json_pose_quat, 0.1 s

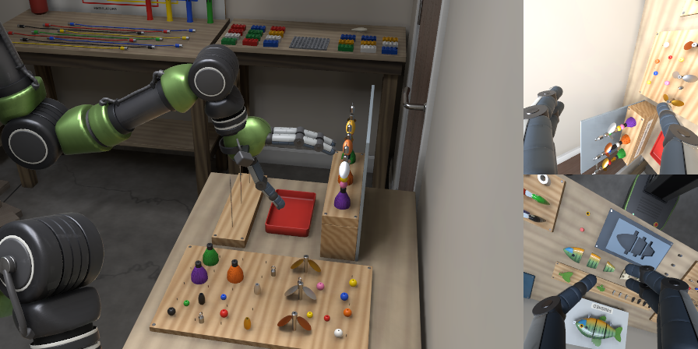R 459 -316 248, -3 6 -100, -44 90 6, 40, tips 0 -29 146, 12 28 146, -12 28 146. L 641 221 270, 83 0 -56, -56 1 -83, 126, tips 0 75 145, 12 -74 147, -12 -74 147. Base. Camera 679 -661 826, -10 84 -53, 99 11 -1
{"right": {"position": [0.459, -0.316, 0.248], "rotation": [0.007, 0.226, -0.974, -0.032], "gripper": 0.040, "thumb": [0.000, -0.029, 0.146], "index": [0.012, 0.028, 0.146], "middle": [-0.012, 0.028, 0.146]}, "left": {"position": [0.641, 0.221, 0.270], "rotation": [0.332, -0.624, 0.627, -0.329], "gripper": 0.126, "thumb": [0.000, 0.075, 0.145], "index": [0.012, -0.074, 0.147], "middle": [-0.012, -0.074, 0.147]}, "base": [0.000, 0.000, 0.000]}

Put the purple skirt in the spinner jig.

{"right": {"position": [0.459, -0.317, 0.248], "index": [0.012, 0.028, 0.147], "middle": [-0.012, 0.028, 0.147]}, "left": {"position": [0.641, 0.220, 0.270]}, "base": [0.000, 0.002, 0.003]}
